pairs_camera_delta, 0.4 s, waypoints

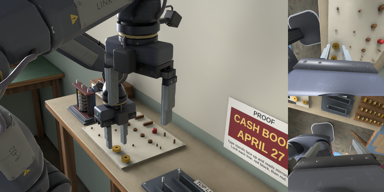R -10 19 616, -1 91 41, 78 26 -56, 110. L -81 134 1016, 0 91 41, 84 -22 50, 37. Camera 567, 0 -91 -41

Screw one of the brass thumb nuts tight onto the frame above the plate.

R: position x=+0 y=+0 z=+0 rotation rx=+0.0 ry=+0.0 rz=-0.1 | L: position x=-1 y=+13 z=+7 rotation rx=+0.0 ry=+0.0 rz=-0.1
